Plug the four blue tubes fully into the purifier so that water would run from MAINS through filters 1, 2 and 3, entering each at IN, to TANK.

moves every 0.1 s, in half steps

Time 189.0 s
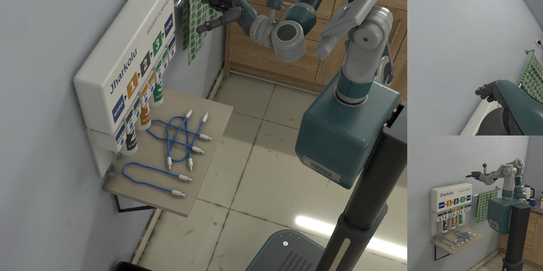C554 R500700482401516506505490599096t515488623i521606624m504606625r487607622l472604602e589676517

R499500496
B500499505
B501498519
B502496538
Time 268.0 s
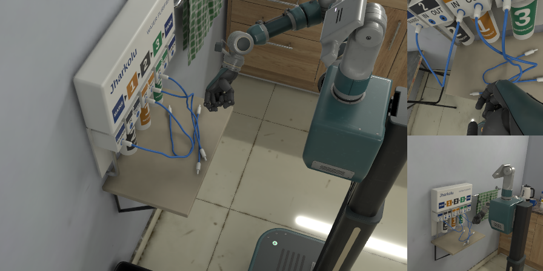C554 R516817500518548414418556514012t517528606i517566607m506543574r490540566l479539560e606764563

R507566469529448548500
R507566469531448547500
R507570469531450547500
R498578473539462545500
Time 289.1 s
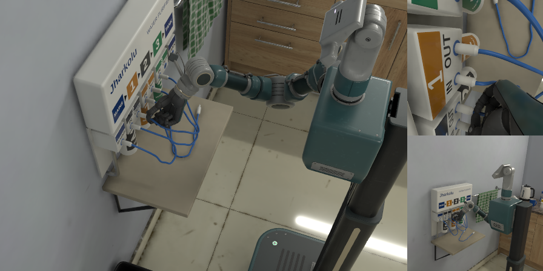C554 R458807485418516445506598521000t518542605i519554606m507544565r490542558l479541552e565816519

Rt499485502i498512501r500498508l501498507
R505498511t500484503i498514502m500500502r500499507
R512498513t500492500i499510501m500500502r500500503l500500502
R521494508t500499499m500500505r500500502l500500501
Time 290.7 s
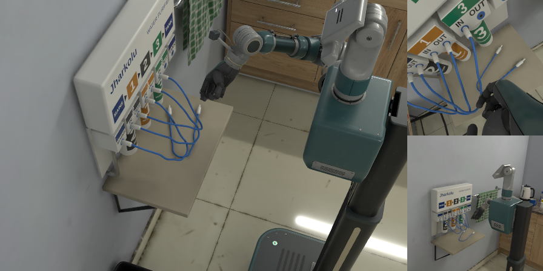C554 R506805501473546415450569553017t517525606i517570608m507544575r490540566l479539559e606797549

R519570561547442523500
R514576560547442523500
R514576559549444523500
R514576559549444523500
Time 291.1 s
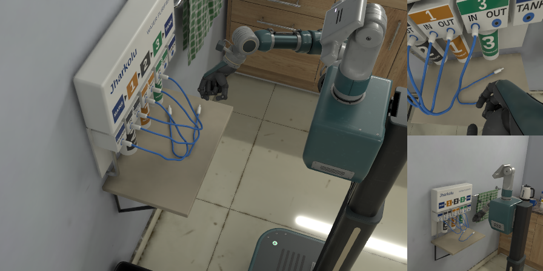C554 R510821515496570428421542545017t517525606i517570608m507544575r490540566l479539559e612792551

R513578557547444523500
R507578556544448522500
R497578553542458521500
R479576548537472518500
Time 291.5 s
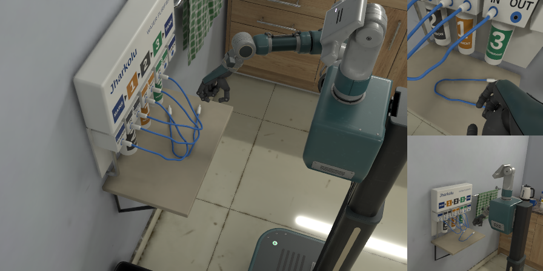C554 R511836527506587451405520524017t517525606i517570608m507544575r490540566l479539559e614791551

R463578545530484516500
R453578544525490513500
R455574543525492513500
R462560534520494511500
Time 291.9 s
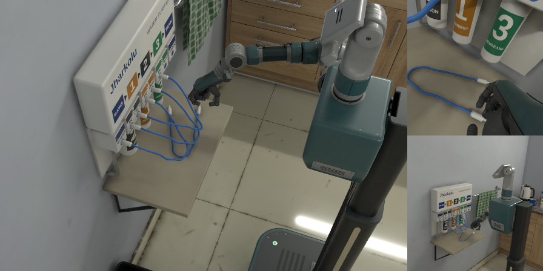C554 R502854539501596472401505514017t517525606i517570608m507544575r490540566l479539559e608799547

R474544525515498508500
R487522512510500505500
hold
R499498498
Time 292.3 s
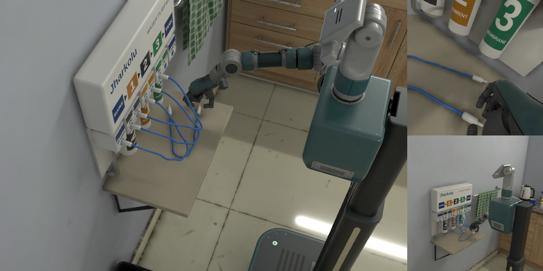C554 R499861543497598480401500513017t517525606i517570608m507544575r490540566l479539559e605802545

R499498498500500500500
hold
hold
R502512499500502500500t500502500i500497500
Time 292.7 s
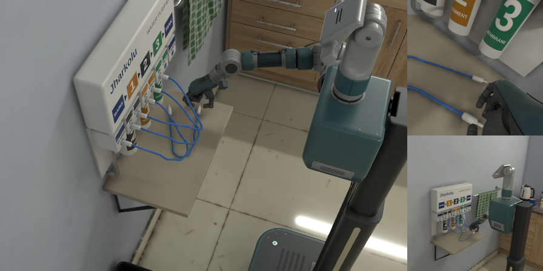C554 R498861543497598479401500513017t517525606i517570608m507544575r490540566l479539559e605802545

R502524499500504500500t500502499i500497499m500500499
R501528498t501510497i502490496m500500497r500501498l500500498
R501524496t501503500i501496500m499500500r500501500l501500500
R501516498t500502501i500496501m500500501r500500501l500500501
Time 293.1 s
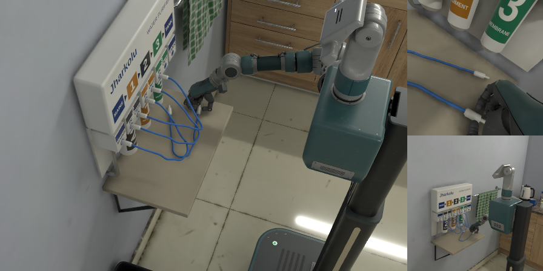C554 R498866543497598479401500514007t518531605i518562606m506544573r490541565l479539558e605804543

R501508498t500499502i500498502l500500501
Rt500501501i500496501
Rt500503500i501495500
Rt500504500i501495500
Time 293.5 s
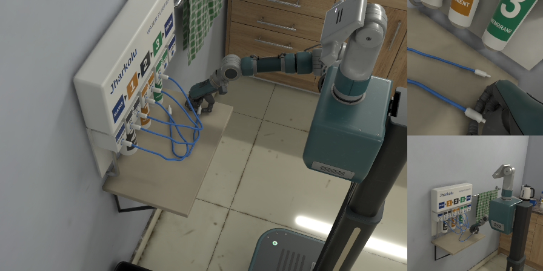C554 R499867543497598479401500514006t518531606i518559608m507544574r490540566l479539560e604804543

Rt500504500i501495500
R501494498t500504498i500496497m500500499r500500499
R501488498t501513493i502488492m500500497r500500497l500500498
R505476496t503520487i504482486l501500497
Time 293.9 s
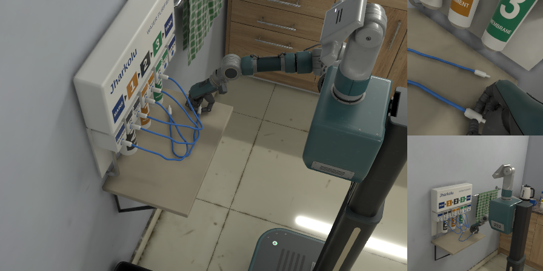C554 R498866543497598479401500514002t517533606i519557607m507544573r490540565l478539559e605804543

R509466495t502516491i503485491m500500497r500500497
R511466497500506500500t501510495i502490494m500500497r500500497l501501497
R510472497500510500500t501507497i502492496m500500497r500500497
R506482498500508500500m500500497r500500497l501500498
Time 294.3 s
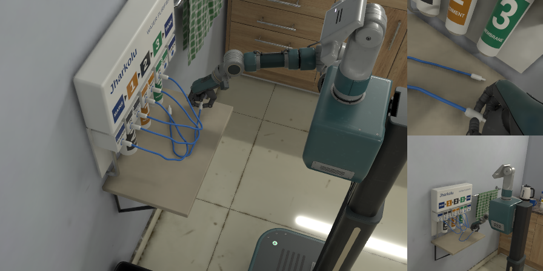C554 R500860543496598479402500518001t518534605i519557607m507544569r490540562l479540555e608802545

Rm500500497r500500497l500500498
R501498498
Ri500491495m500500497r500501497l500500498
R503496497500502500500
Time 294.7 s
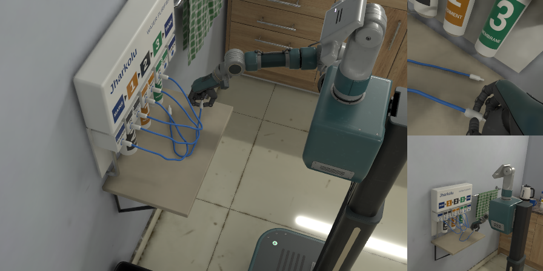C554 R500859543496598479402500519001t518534605i520557607m507544566r490540559l479540553e608801545

R510482497500508500500m500500497l500501498
R517462495498514499500
R531436491497524497500m500501498r499501499
R539414490497534497500
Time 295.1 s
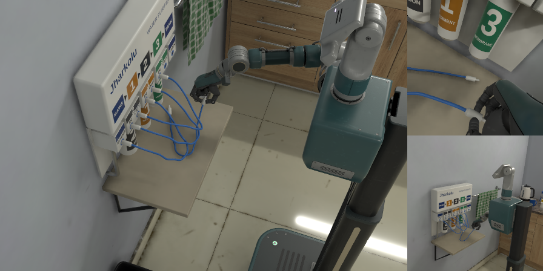C554 R504852542495598479404501529001t518534606i518557607m507544563r490541557l478541551e612799546

R543404489494538495500t501510495i502489494l500501499
R543402489492536494500t502512494i503487493r500502499
R540406494481526491500t502514492i503485491
R539410499465514490500t502516491i504484490
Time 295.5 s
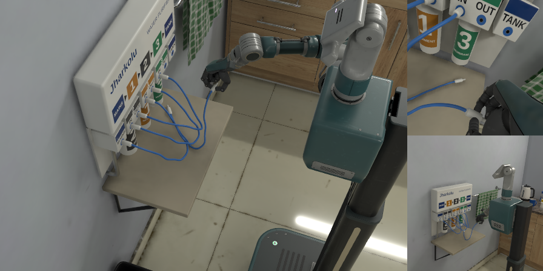C554 R512832540492596473414507551002t518534605i519557607m507545563r490543556l478542551e620792549

R539412505450502488500t502518489i504482488e523444527
R540414507440494487500t502519488i504481487
R537414505436492488500t503521488i505479487
R537414504434490489500
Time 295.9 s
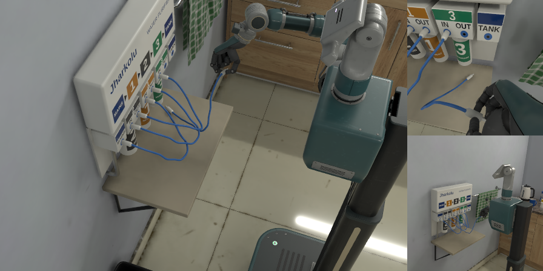C554 R521814541500579439416533543001t518535605i519557607m507545563r490543556l478542550e623782553

R539414503434490489500
R539414503434490489500
R539414503434490489500
R539416503434490489500
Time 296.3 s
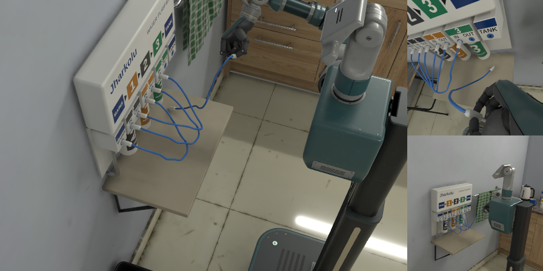C554 R528798540509548413417553521001t518535606i518556608m507545563r490543556l478542550e621781555

R538418501434490489500
R537422499436492490500
R531436499450492492500
R522456497463494495500
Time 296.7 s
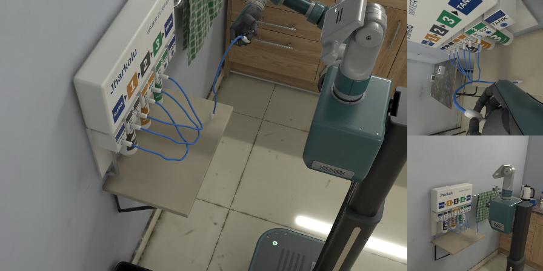C554 R536780540517505402422561490001t518535606i518556608m507545563r490543556l478542550e620782554

R511476497480496496500t503519488i505481486
Rt502515492i504484490m500501499r500500499
R503498497t501511495i502488493m500501498r500501499l500501499
Rt501509496i502490494m500501499
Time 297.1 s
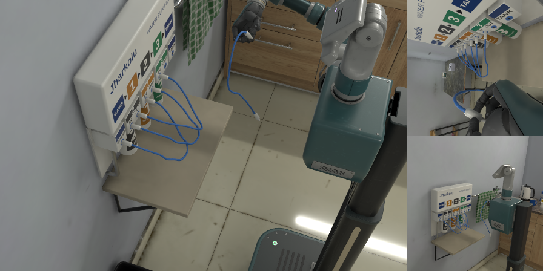C554 R538775540519492402423561480001t518535606i518557608m507545562r490543556l478542550e619783554

hold
Ri498489493m500500501l500499501
hold
hold
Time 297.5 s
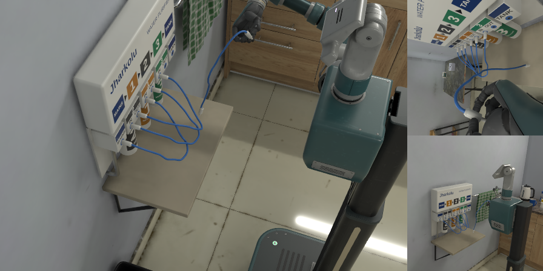C554 R538775540519492402423561480002t518534606i521557608m507546562r490544555l478542550e620783554

hold
hold
hold
hold
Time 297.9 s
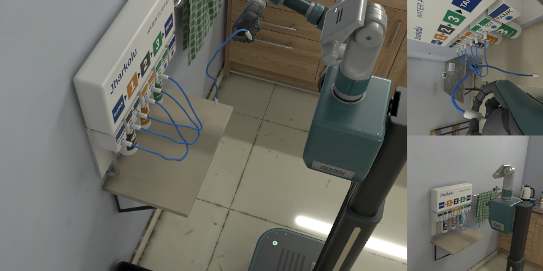C554 R538775540519492402423561480002t517534606i522556608m507546562r490544555l477542551e620783554

Rt502510495r500499501l501500500
hold
hold
hold
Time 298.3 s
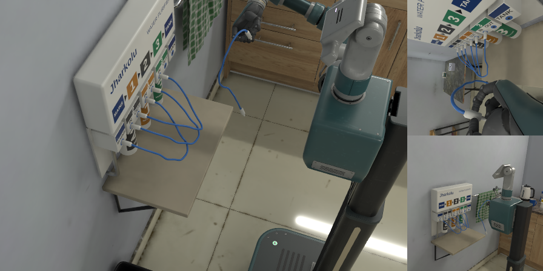C554 R538775540519492402423561480002t518534606i522556608m507546562r490543556l478542551e620783554

hold
hold
Rt503510495
hold
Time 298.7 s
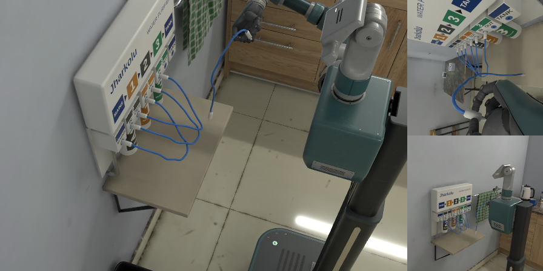C554 R538775540519492402423561480002t518534606i522557608m507546562r490543556l478542551e620783554

hold
hold
hold
hold
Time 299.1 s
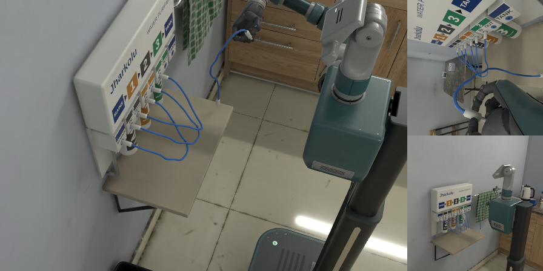C554 R538775540519492402423561480002t519534606i522557608m507546562r490543556l478542551e620783554

hold
hold
hold
hold
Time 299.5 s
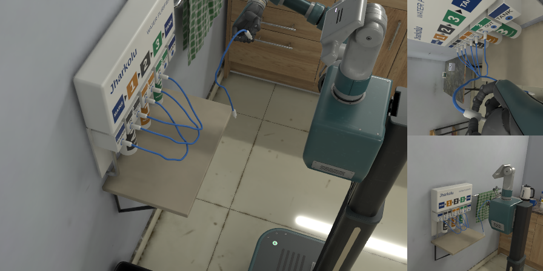C554 R538775540519492402423561480002t519534606i522557608m507546562r490543556l478542551e620783554

hold
Rt503511495
hold
hold
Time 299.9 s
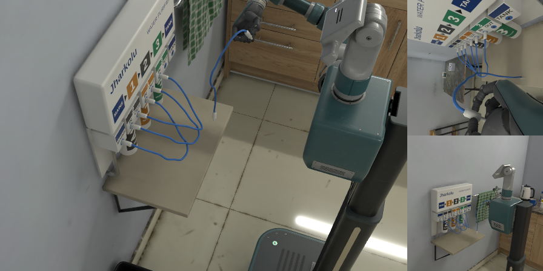C554 R538775540519492402423561480002t520534606i522557608m507546562r490543556l478542551e620783554

hold
hold
hold
hold
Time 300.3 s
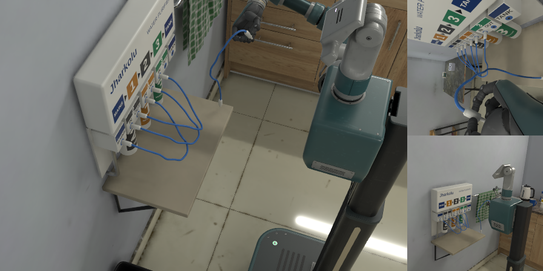C554 R538775540519492402423561480003t520534606i522557608m507546562r490543556l478542551e620783554

hold
hold
hold
hold
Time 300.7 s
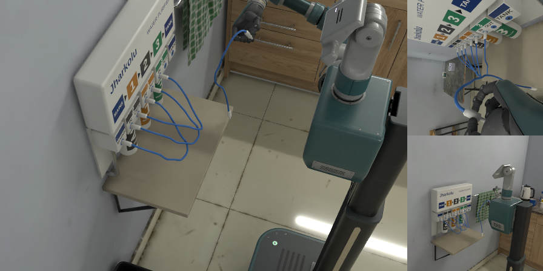C554 R538775540519492402423561480003t520534606i522557608m507546562r490543556l478542551e620783554

hold
hold
hold
hold
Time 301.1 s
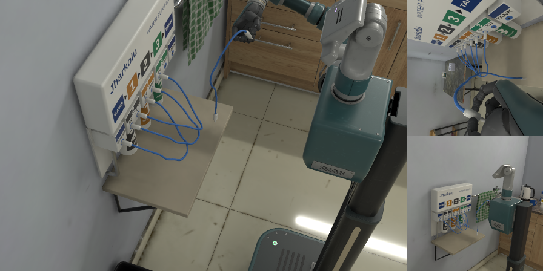C554 R538775540519492402423561480003t520534606i522557608m507546562r490543556l478542551e620783554

hold
hold
hold
hold
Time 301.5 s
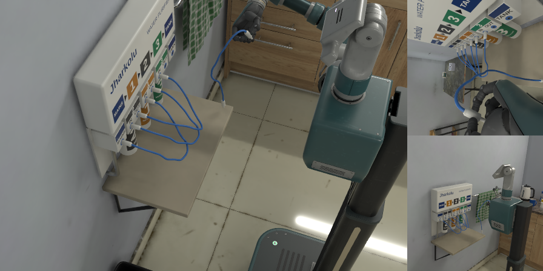C554 R538775540519492402423561480003t520534606i522557608m507546562r490543556l478542551e620783554

hold
hold
hold
hold
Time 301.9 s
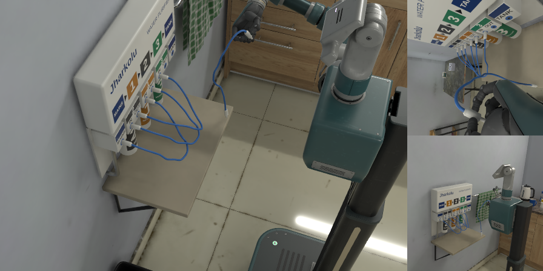C554 R538775540519492402423561480003t520534606i522557608m507546562r490543556l478542551e620783554

hold
hold
hold
hold
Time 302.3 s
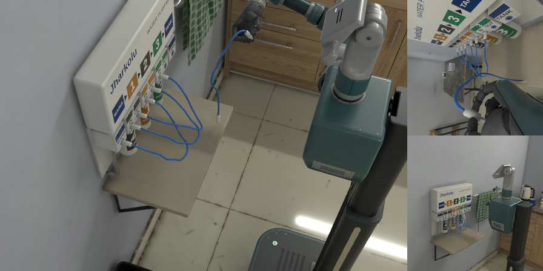C554 R538775540519492402423561480003t520534606i522557608m507546562r490543556l478542551e620783554

hold
hold
hold
hold
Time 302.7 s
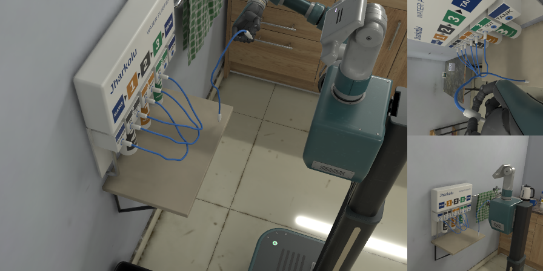C554 R538775540519492402423561480003t520534606i522557608m507546562r490543556l478542551e620783554

hold
hold
hold
hold
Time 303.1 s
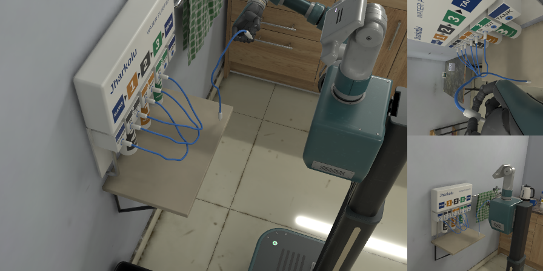C554 R538775540519492402423561480003t520534606i522557608m507546562r490543556l478542551e620783554

hold
hold
hold
hold
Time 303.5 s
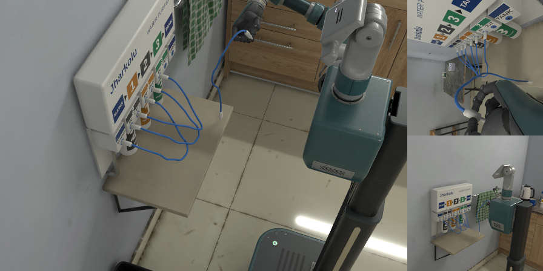C554 R538775540519492402423561480003t520534606i522557608m507546562r490543556l478542551e620783554

hold
hold
hold
hold
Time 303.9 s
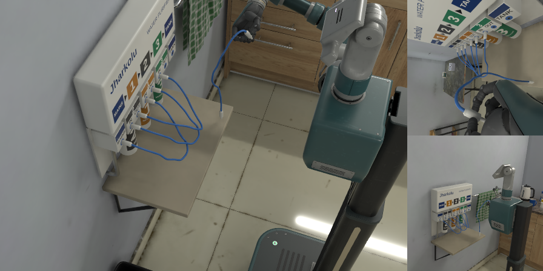C554 R538775540519492402423561480003t520534606i522557608m507546562r490543556l478542551e620783554

hold
hold
hold
hold
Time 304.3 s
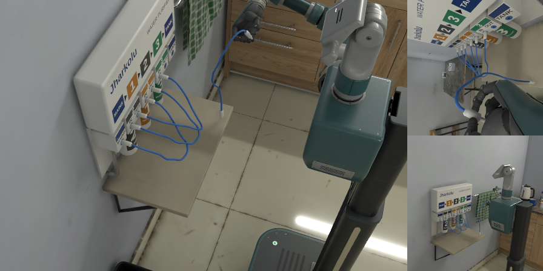C554 R538775540519492402423561480003t520534606i522557608m507546562r490543556l478542551e620783554

hold
hold
hold
hold
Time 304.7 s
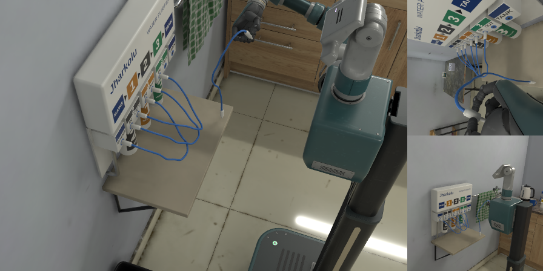C554 R538775540519492402423561480003t520534606i522557608m507546562r490543556l478542551e620783554

hold
hold
hold
hold
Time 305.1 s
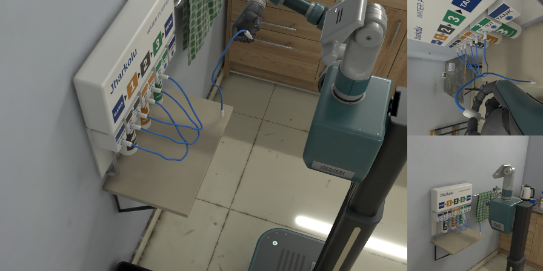C554 R538775540519492402423561480003t520534606i522557608m507546562r490543556l478542551e620783554

hold
hold
hold
R494504500500502500500
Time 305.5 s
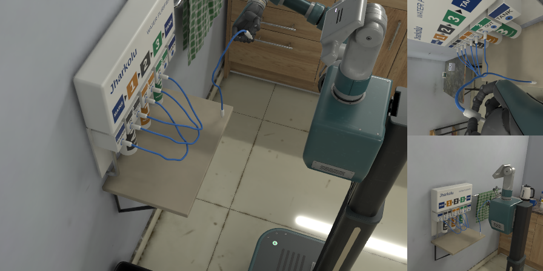C554 R538775540519492402423561480003t520534606i522557608m507546562r490543556l478542551e620783554

R487510504503504497500
R478526504505510490500
R472542504511518482500
R468568499516528470500
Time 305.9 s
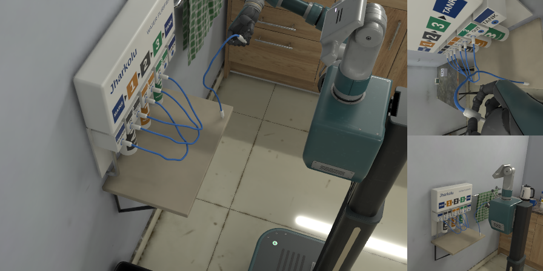C554 R532783542509496400428569491003t520534606i522557608m507546562r490543556l478542551e619782555

R467588495522536462500t503512494i499488492
R466600491525542457500t503514493i500485491
R465600490526544455500t503516491i501484489
R465598488528542454500t501519490
